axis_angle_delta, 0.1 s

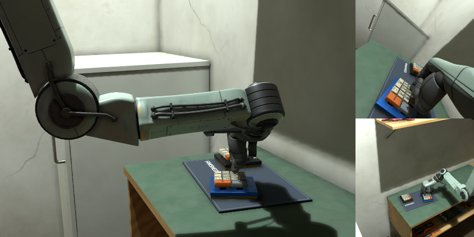R 576 43 58, 13 25 -96, 42 86 28, 0, tips 27 53 97, 23 56 148, 8 52 90, -13 49 80. Camera 62 -713 394, 42 88 -23, 90 -44 -2

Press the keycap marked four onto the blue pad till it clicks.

position: -0.1 -0.1 -1.7; rotation: -0.69 0.72 -0.06 0.5; thumb: 0.0 0.0 0.0; index: -0.1 0.4 0.1; middle: 0.0 0.0 0.0; ring: 0.0 0.0 0.0
